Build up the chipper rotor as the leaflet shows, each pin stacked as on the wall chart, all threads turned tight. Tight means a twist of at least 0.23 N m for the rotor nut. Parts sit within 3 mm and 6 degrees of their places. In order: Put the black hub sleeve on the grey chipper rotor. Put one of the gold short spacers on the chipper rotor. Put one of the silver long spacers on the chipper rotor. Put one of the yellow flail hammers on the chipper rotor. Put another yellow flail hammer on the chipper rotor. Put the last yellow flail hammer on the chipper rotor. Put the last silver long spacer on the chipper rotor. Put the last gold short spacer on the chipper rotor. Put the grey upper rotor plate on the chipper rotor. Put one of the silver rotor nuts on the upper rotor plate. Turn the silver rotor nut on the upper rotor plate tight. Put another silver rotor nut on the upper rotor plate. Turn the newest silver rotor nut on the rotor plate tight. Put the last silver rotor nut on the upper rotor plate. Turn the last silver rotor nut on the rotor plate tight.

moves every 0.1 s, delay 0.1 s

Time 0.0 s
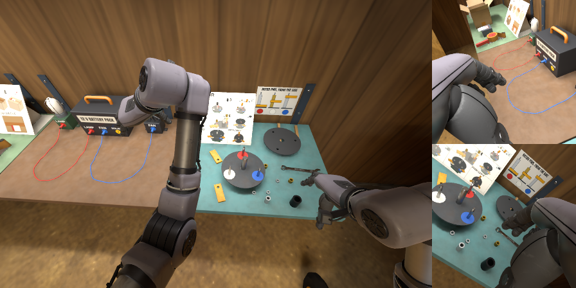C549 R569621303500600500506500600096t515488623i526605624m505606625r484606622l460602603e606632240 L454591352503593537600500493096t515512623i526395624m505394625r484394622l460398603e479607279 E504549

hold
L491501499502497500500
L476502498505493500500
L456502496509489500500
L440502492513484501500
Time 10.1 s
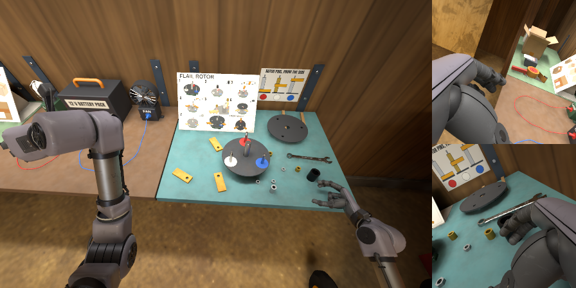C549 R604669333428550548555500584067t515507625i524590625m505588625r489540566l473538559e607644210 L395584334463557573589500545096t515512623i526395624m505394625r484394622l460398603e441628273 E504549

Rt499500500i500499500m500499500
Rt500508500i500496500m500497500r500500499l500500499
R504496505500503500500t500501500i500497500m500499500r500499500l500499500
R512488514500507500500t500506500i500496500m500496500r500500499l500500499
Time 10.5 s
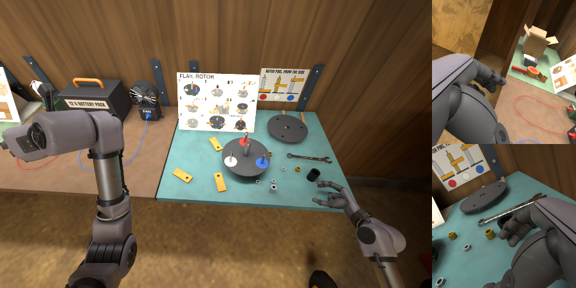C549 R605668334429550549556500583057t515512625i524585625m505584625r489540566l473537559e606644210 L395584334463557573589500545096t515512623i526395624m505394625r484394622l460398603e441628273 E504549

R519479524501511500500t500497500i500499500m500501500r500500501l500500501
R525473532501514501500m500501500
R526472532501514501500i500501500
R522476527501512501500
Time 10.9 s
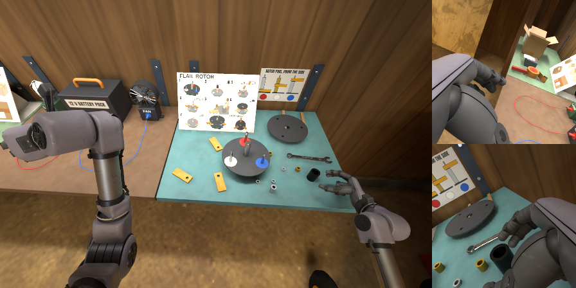C549 R615658346438549561570500572059t515510625i524584625m505584625r489540566l473537560e604644221 L395584334463557573589500545096t515512623i526395624m505394625r484394622l460398603e441628273 E504549

R514485517500508500500
R506494508500504500500
hold
hold
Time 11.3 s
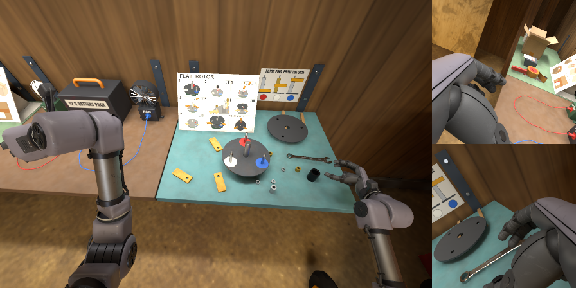C549 R619654351442548565575500566060t515510625i524584625m505584625r489540567l473537560e603643226 L395584334463557573589500545096t515512623i526395624m505394625r484394622l460398603e441628273 E504549

hold
R500502500 L500502500
R500509500e499510499 L500509500e500509500
R500518499e500519499 L500518500e500518501
R499524499e499524499 L500523500e500523500
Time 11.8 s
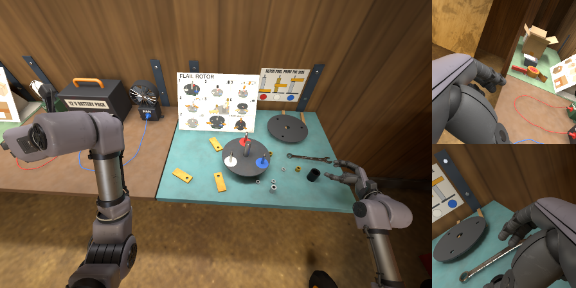C549 R619654351442548566575500566060t515510625i524584625m505584625r489540567l473537560e602644225 L395584334463557573589500545096t515512623i526395624m505394625r484394622l460398603e441630273 E504549

R500525500e499523500 L500525500e500524498
R500524500e499522500 L500524500e500523498
R500518500e500521500 L500519500e500519501
R500509500e501514500 L500510500e500511503
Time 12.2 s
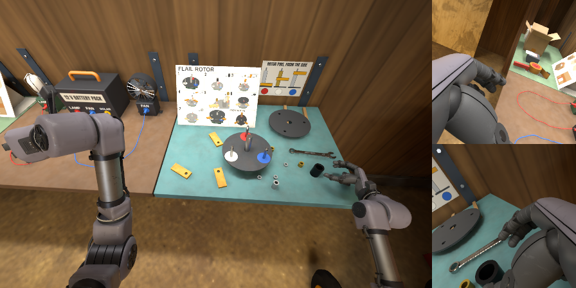C549 R619655351442548566575500566060t515510625i524584625m505584625r489540567l473537560e602644225 L395585334463557573589500545096t515512623i526395624m505394625r484394622l460398603e441630273 E504549

L500502500
hold
R500501500
hold
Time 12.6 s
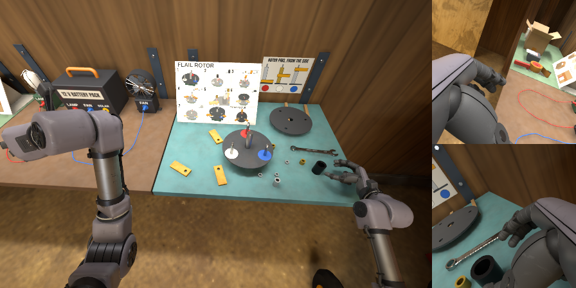C549 R619653351442548566575500566060t515510625i524584625m505584625r489540567l473537560e602643225 L395583334463557573589500545096t515512623i526395624m505394625r484394622l460398603e441628273 E504549

hold
hold
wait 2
R496506504
R492511509
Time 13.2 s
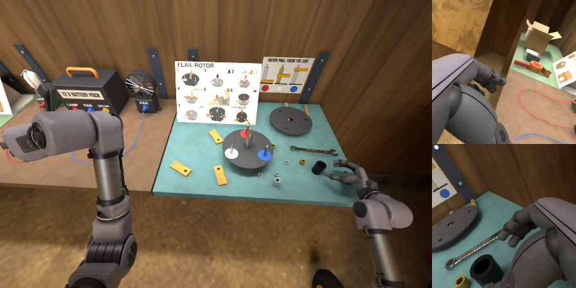C549 R618655352442549565575500566060t515510625i524584625m505584625r489540567l473537560e601643226 L395583334463557573589500545096t515512623i526395624m505394625r484394622l460398603e441628273 E504549

R489511512
R489510512t500502500i500498500m500498500
R491510511t500505500i500495500m500495500
R492509509m500495500
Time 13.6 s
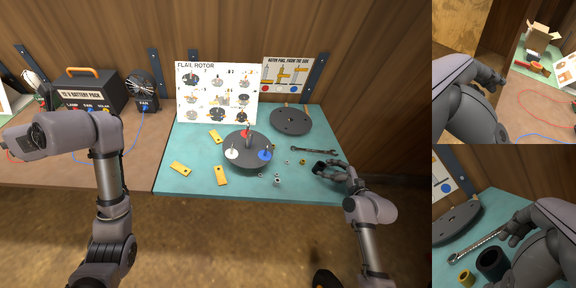C549 R614659356442548566575500566056t515511625i524582625m505582625r489540567l473537560e596645231 L395583334463557573589500545096t515512623i526395624m505394625r484394622l460398603e441628273 E504549

R494506506t500504500i500495500m500495500
Ri500499500m500499500r500500499
Rt500511499i500495500m500495499r500500498l500500498
Rt500501500i500497500m500497500r500500499l500500499
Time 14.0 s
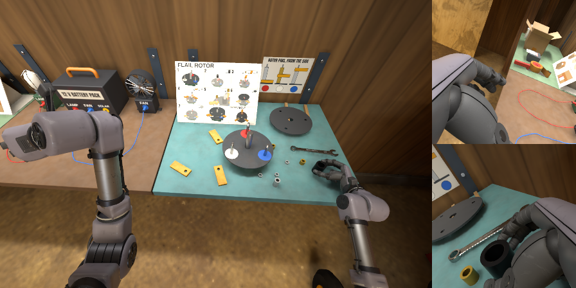C549 R612661358442549566575500566045t515517624i523578625m505578625r489540566l473537559e594645233 L395583334463557573589500545096t515512623i526395624m505394625r484394622l460398603e441628273 E504549

Rt500502500i500495500m500495500r500500501
Rt500503500i500495500m500496500r500500501l500500501
Rt500504500i500495500m500495500
Rt500504500i500495500m500495500
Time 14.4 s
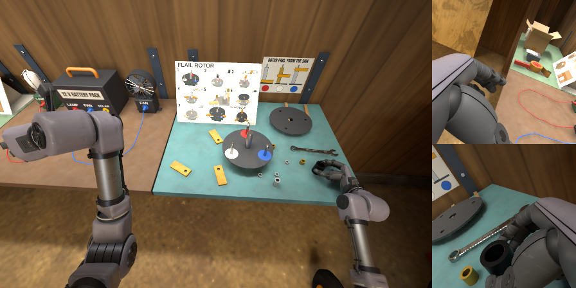C549 R612661358442548566575500566036t515521625i523571626m505572626r489540566l473537560e594645233 L395583334463557573589500545096t515512623i526395624m505394625r484394622l460398603e441628273 E504549

Rt500499500i500495500m500501500
Rt500508499i500496499m500497499r500500499l500500499
Rt501520495i499492498m500491497r500500497l500500498
Rt503530491i499487496m500486495l500500497
Rr500500497
Rt503529491i499485496m500486495r500500497l500500498
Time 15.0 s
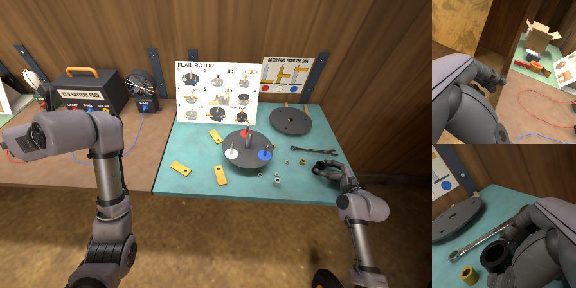C549 R612661358442548566575500566032t515523624i522569625m505571625r489540563l473538557e594645233 L395583334463557573589500545096t515512623i526395624m505394625r484394622l460398603e441628273 E504549

Rr500500497l500500498
Rr500500497l500500498
hold
Rr500501497l500501498
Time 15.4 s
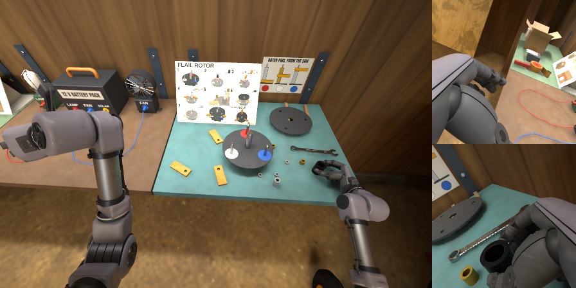C549 R612661358442548566575500566032t515523624i522569625m505571625r489540559l473538555e594645233 L395583334463557573589500545096t515512623i526395624m505394625r484394622l460398603e441628273 E504549

R501497500
R501485500500499500500
R500469501500498500500r500501499l500501498
R497453503501496499500
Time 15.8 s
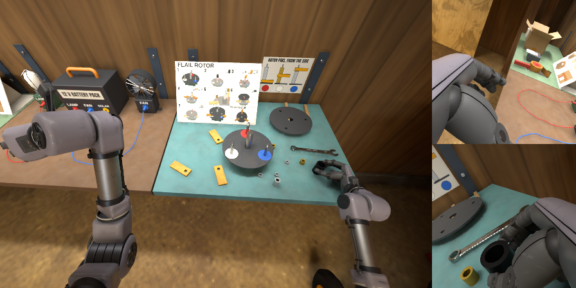C549 R612657358441548565574500567032t514523624i522569625m505571625r488541557l473539553e596644233 L395583334463557573589500545096t515512623i526395624m505394625r484394622l460398603e441628273 E504549

R491447504500493499500
R475454508500490499500t505529491r500501499l500501499
R459463514500487498500
R448474517500486499500
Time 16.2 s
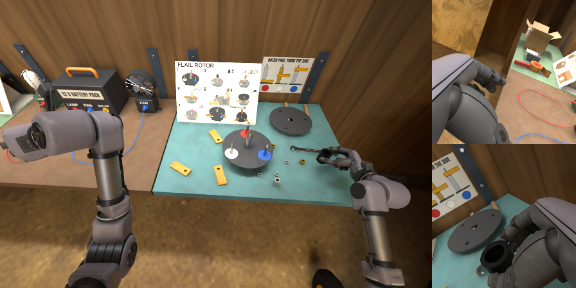C549 R605638360435549558566499575032t514523624i522569625m505570625r488542556l472540551e595640240 L395584334463557573589500545096t515512623i526395624m505394625r484394622l460398603e441628273 E504549

R445477518500486499500
R445479518500486499500
R446478518500486498500
R446478518500486498500
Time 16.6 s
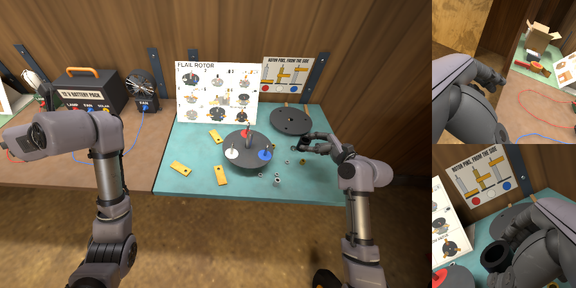C549 R581628367426551544550498587032t515523624i522569625m505570625r488543556l472540551e583637253 L395583334463557573589500545096t515512623i526395624m505394625r484394622l460398603e441628273 E504549

R447479517499487499500
R446478517499486499500
R446479517500486498500
R446480518500486498500
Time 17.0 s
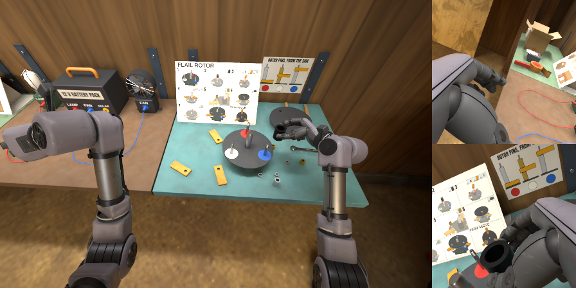C549 R558619374420553527531498595032t515523624i522569625m505570625r488543556l472540551e569628266 L395583334463557573589500545096t515512623i526395624m505394625r484394622l460398603e441628273 E504549

R449485517500488499500
R464501512500492499500
R481516506500496500500
R494515501500498500500
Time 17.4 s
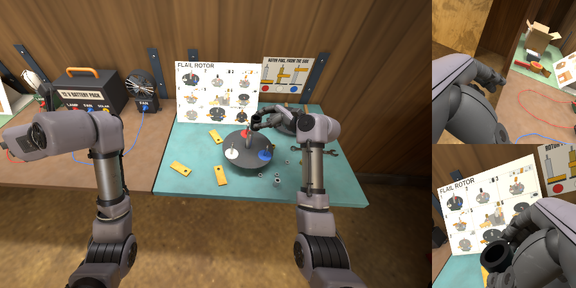C549 R539617379418555515516497599032t515523624i522569625m505570625r488543556l472540551e561621272 L395583334463557573589500545096t515512623i526395624m505394625r484394622l460398603e441628273 E504549

R500505500
hold
hold
hold
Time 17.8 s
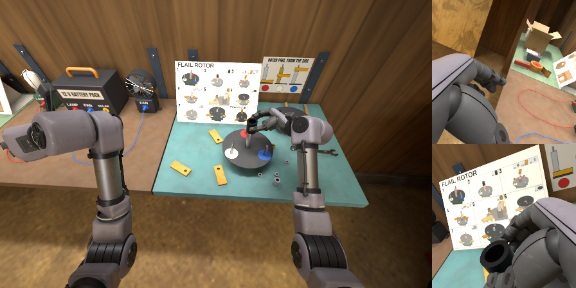C549 R538620379417555514515497599032t515523624i522569625m505570625r488543556l472540551e561621272 L395583334463557573589500545096t515512623i526395624m505394625r484394622l460398603e441628273 E504549

hold
R500501500500500501500
R500503500499500504500
R501505500498500506500
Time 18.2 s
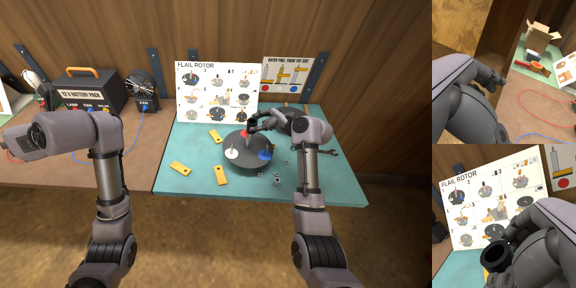C549 R538620379417554514515498599032t515523624i522569625m505570625r488543556l472540551e561622272 L395583334463557573589500545096t515512623i526395624m505394625r484394622l460398603e441628273 E504549

R501506500499500505500
R500506500
R500506500500500501500
R500505500
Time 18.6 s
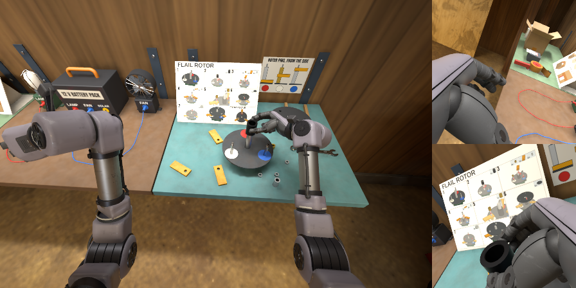C549 R538622379414549513515500599032t515523624i522569625m505570625r488543556l472540551e562623271 L395583334463557573589500545096t515512623i526395624m505394625r484394622l460398603e441628273 E504549

R500505500
R500505500
R500505500
R500504501
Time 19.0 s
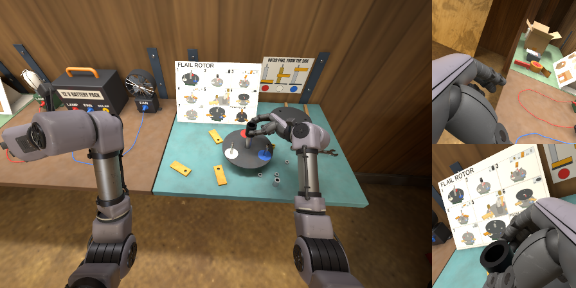C549 R538625379414549513515500599032t515523624i522569625m505570625r488543556l472540551e562623270 L395583334463557573589500545096t515512623i526395624m505394625r484394622l460398603e441628273 E504549

R501504501
R500504500
R500503500m500488496
hold
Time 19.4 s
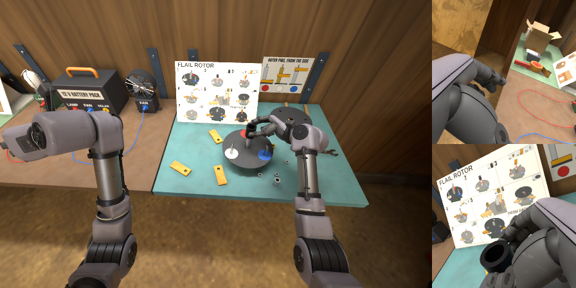C549 R538627379414549513515500599032t515523624i522569625m505570625r488543556l472540551e562624270 L395583334463557573589500545096t515512623i526395624m505394625r484394622l460398603e441628273 E504549

hold
hold
R501507501
R500515501500500499500t504525493i499488497m500490497
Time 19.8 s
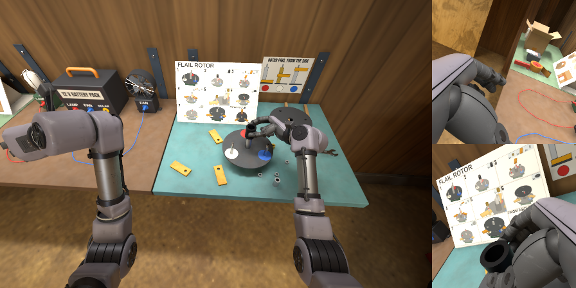C549 R538628379414549513515500599032t515523624i522569625m505570625r488543556l472540551e562624270 L395583334463557573589500545096t515512623i526395624m505394625r484394622l460398603e441628273 E504549

R500519500499500496500t503522494i499490497m500492498
R499517500498500492500t503520495i499491498
R499516501498500488500t503518495i499491498m500493498
R498515501498500485500t503517496i499492498
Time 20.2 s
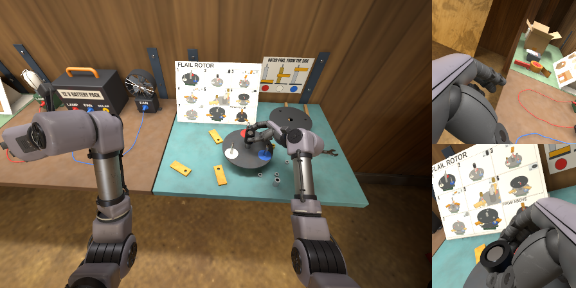C549 R538636379419558512515500599033t516522624i522569625m505570625r488543556l472540551e560624270 L395583334463557573589500545096t515512623i526395624m505394625r484394622l460398603e441628273 E504549

R498514501498500485500t502516496m500494498
R498513501498500486500i499493498
R499511501499500490500t501515497
R499508501499500495500
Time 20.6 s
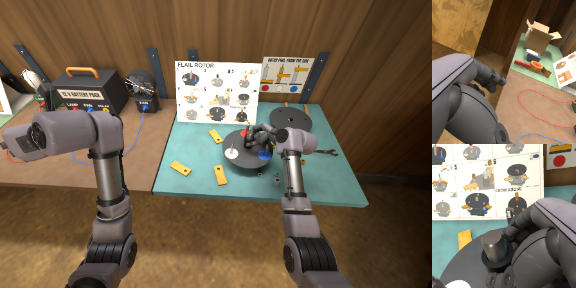C549 R538643379432572510515500599033t516522624i522569625m505570625r488543556l472540551e555623271 L395583334463557573589500545096t515512623i526395624m505394625r484394622l460398603e441628273 E504549

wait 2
R500501500t502515497i500494499m500495499
hold
Rt501511498i500496499m500496499
Rt500504500i500498500m500498500
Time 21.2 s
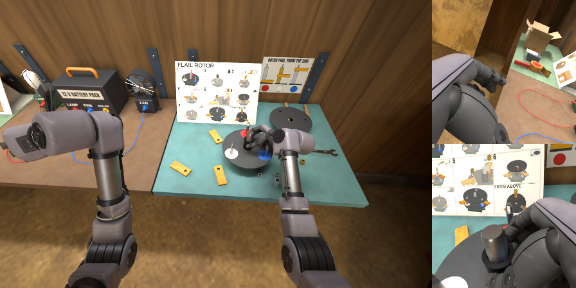C549 R538644379432573510515500599033t516522624i522569625m505571626r488543556l472540551e555623271 L395583334463557573589500545096t515512623i526395624m505394625r484394622l460398603e441628273 E504549

Rt500499500i500500499m500500499
Ri500501500m500501500
Rt500499500
Ri500501500m500501500
Rt500497500i500503500m500503500
Rt500495499i501507500m500506499r500499503l500499502
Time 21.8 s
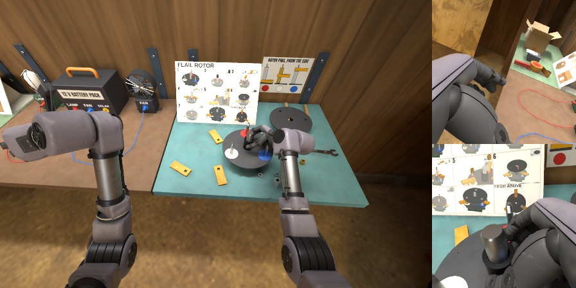C549 R538644379433573510515500599037t515519625i523571625m505572626r488543556l472540551e555623271 L395583334463557573589500545096t515512623i526395624m505394625r484394622l460398603e441628273 E504549

Rt500494500i501508501m500508500r500498506l500499504
Rt500496500r500497506l500499505
Ri500503500r500499506l500499505
Rr500500504l500499504
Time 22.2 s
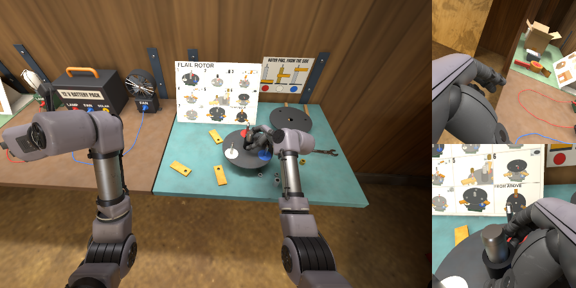C549 R538644379433573510515500599051t515514625i523579626m505580626r489540562l473539555e555623271 L395583334463557573589500545096t515512623i526395624m505394625r484394622l460398603e441628273 E504549

R501499500i500501500r500500503l500499503
R508491499
R515482498r500500501
R518478497
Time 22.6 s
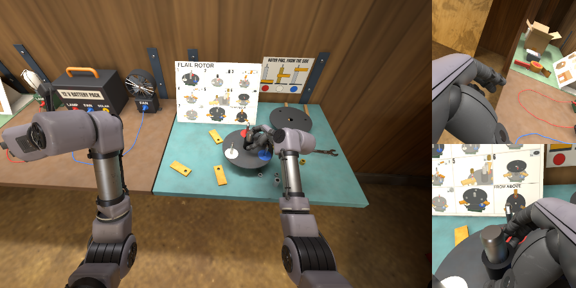C549 R540642379433573510515500599052t515513624i524580626m505581626r489540565l473538559e557623271 L395583334463557573589500545096t515512623i526395624m505394625r484394622l460398603e441628273 E504549

R516480497
R509489499
R503496500
hold
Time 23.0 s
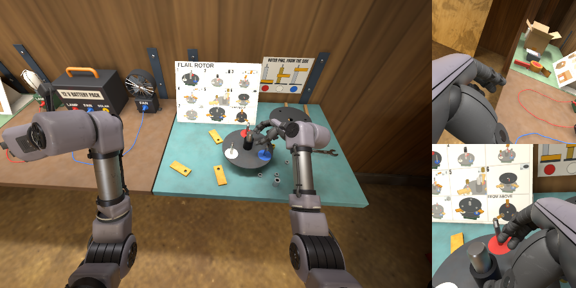C549 R546635378433573510515500599052t515513624i524580626m505581626r489540566l473538559e560622272 L395583334463557573589500545096t515512623i526395624m505394625r484394622l460398603e441628273 E504549

hold
hold
Rt500497501i501504501m500495498
Rt500490501i501512501m500482488
Rt500482500i502518500m500469471
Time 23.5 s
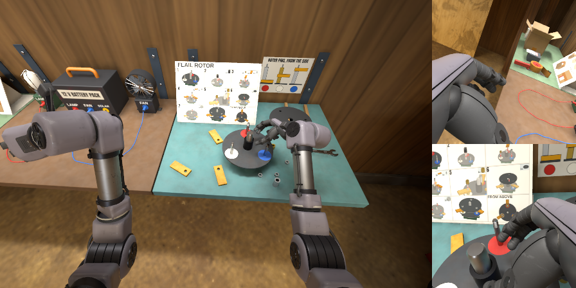C549 R546635378433573510515500599055t515509625i524586627m505572621r489540566l473538559e560622272 L395583334463557573589500545096t515512623i526395624m505394625r484394622l460398603e441628273 E504549

Rt500480498i502516499m500471459
Rt500485497i501512498m500485466
Rm500495481
Rt500497499m500499492
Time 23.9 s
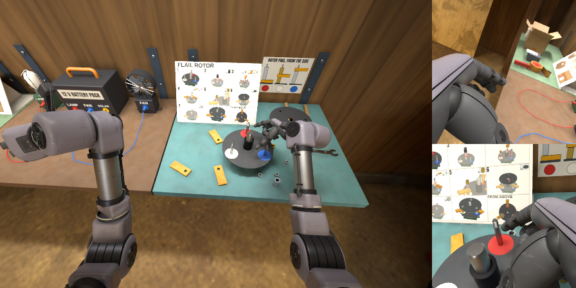C549 R546635378433573510515500599071t515489623i526604625m505544578r489540566l473538559e560622272 L395583334463557573589500545096t515512623i526395624m505394625r484394622l460398603e441628273 E504549

hold
hold
hold
R502484499500503500500t500505501
R507470497501507501500t500510502i499496501
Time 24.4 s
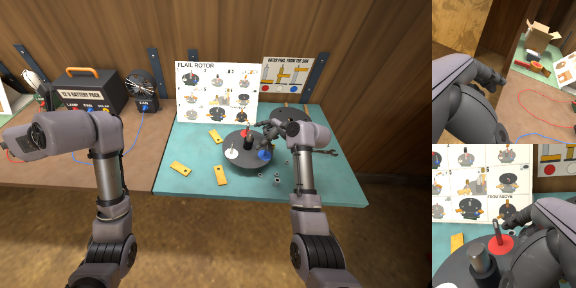C549 R546635378433573510515501599072t515488623i526605625m505544575r489540566l473538559e560622272 L395583334463557573589500545096t515512623i526395624m505394625r484394622l460398603e441628273 E504549

R524473493502512502500t500512501i499493501
R542488487502517503500t500512501i499491501
R552508484501518503500t500511500i499491500
R553524484501517503500t500511500i499490500
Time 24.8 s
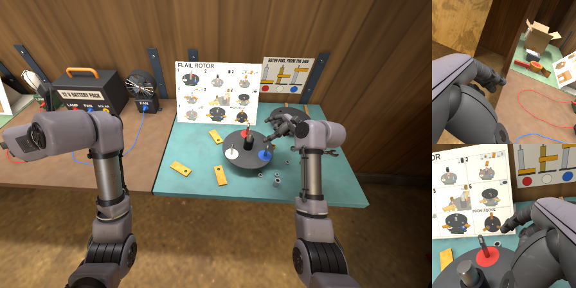C549 R558625375434571526535499594052t515502625i525596626m505544575r489540566l473538559e566629266 L395583334463557573590500545096t515512623i526395624m505394625r484394622l460398603e441628273 E504549

R553532485502516503500t500511500i499490500
R553533484502516503500t500511500i499490500
R553532484502517503500t500509500i499490500
R552532485502517503500t500501500i499490500
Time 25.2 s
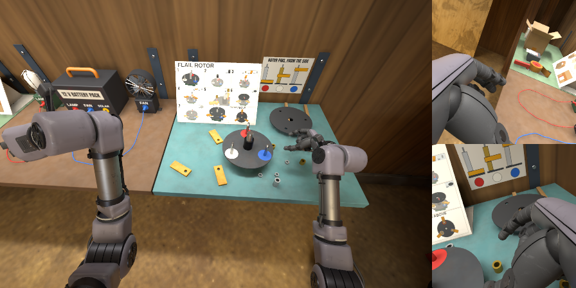C549 R582638369439567543557499582032t515516625i524582626m505544575r489540566l473538559e577639253 L395583334464557573590500545096t515512623i526395624m505394625r484394622l460398603e441628273 E504549

R550534486502516503500t500500499i500495500
R546535487501514502500t500501500i500495500
R530534491501509501500t500503500
R514531496501505501500t500501500i500496499
